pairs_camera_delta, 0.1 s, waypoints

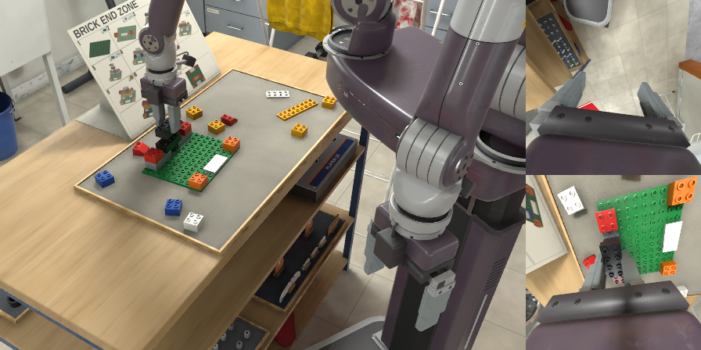R -225 -121 1335, -1 78 62, 90 28 -34, 30. L 178 150 733, -1 78 62, 49 55 -68, 94. Base. Camera 832, 1 -78 -62

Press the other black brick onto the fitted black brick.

R: position x=-2 y=+7 z=+2 rotation rx=-0.4 ry=-0.3 rz=-0.4 grip=-9 | L: position x=+0 y=-1 z=+0 rotation rx=+0.0 ry=+0.0 rz=+0.0 | base forward=+0 left=+0 turn_left=+0.0
